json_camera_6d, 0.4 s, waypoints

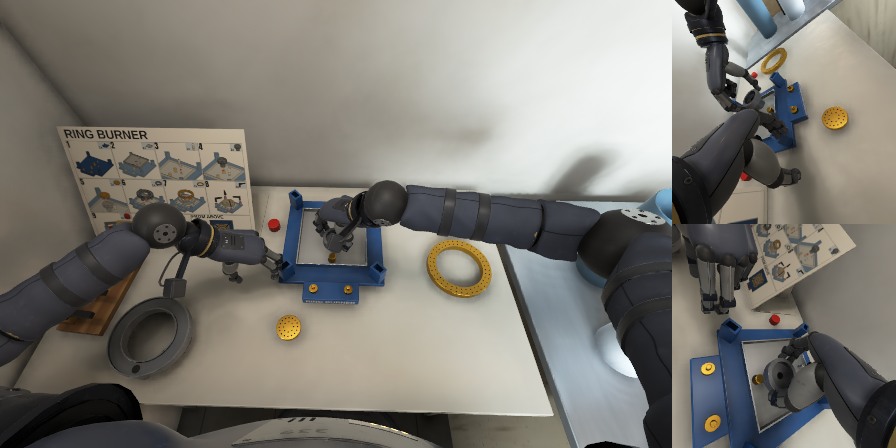R -4 32 670, 0 59 81, -72 -56 41, 49, tips 15 13 124, 24 77 125, 6 78 125, -10 43 56, -22 42 51. L -170 109 625, 0 58 81, -97 19 -13, 58, tips 15 -10 125, 23 -83 126, 6 -83 126, -10 -40 66, -21 -39 59. Base. Head 6 54. Camera 672, 0 -58 -81
{"right": {"position": [-0.004, 0.032, 0.670], "rotation": [-0.694, 0.582, -0.423, -0.720, -0.560, 0.410], "gripper": 0.049, "thumb": [0.015, 0.013, 0.124], "index": [0.024, 0.077, 0.125], "middle": [0.006, 0.078, 0.125], "ring": [-0.010, 0.043, 0.056], "little": [-0.022, 0.042, 0.051]}, "left": {"position": [-0.170, 0.109, 0.625], "rotation": [0.226, 0.790, -0.571, -0.974, 0.185, -0.129], "gripper": 0.058, "thumb": [0.015, -0.010, 0.125], "index": [0.023, -0.083, 0.126], "middle": [0.006, -0.083, 0.126], "ring": [-0.010, -0.040, 0.066], "little": [-0.021, -0.039, 0.059]}, "base": [0.000, 0.000, 0.000], "head": [0.099, 0.950]}

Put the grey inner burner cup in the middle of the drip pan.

{"right": {"position": [-0.007, -0.011, 0.707], "rotation": [-0.734, 0.553, -0.395, -0.680, -0.596, 0.428], "gripper": 0.034, "thumb": [0.016, 0.032, 0.121], "index": [0.023, 0.067, 0.123], "middle": [0.006, 0.069, 0.123], "ring": [-0.011, 0.043, 0.055], "little": [-0.022, 0.042, 0.051]}, "left": {"position": [-0.170, 0.109, 0.624], "rotation": [0.226, 0.789, -0.571, -0.974, 0.185, -0.130], "gripper": 0.058, "thumb": [0.015, -0.010, 0.125], "index": [0.023, -0.083, 0.126], "middle": [0.006, -0.083, 0.125], "ring": [-0.010, -0.040, 0.065], "little": [-0.021, -0.039, 0.060]}, "base": [0.000, 0.000, 0.000], "head": [0.098, 0.950]}
